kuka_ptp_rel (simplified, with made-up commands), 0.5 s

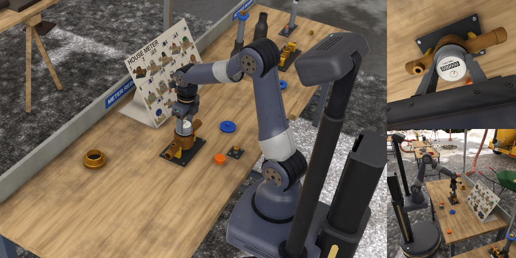R joints 14 31 91 0 58 -10, 480 -104 116, 0 0 -100, -8 -100 0, 50. Torso joints 506. Base. Camera -198 1167 1314, 34 -68 -64, -87 -49 6

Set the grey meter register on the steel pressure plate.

PTP_REL {A1 -0.36, A2 0.98, A3 0.55, A4 -0.63, A5 -1.46, A6 0.70}
GRIP(44.7)
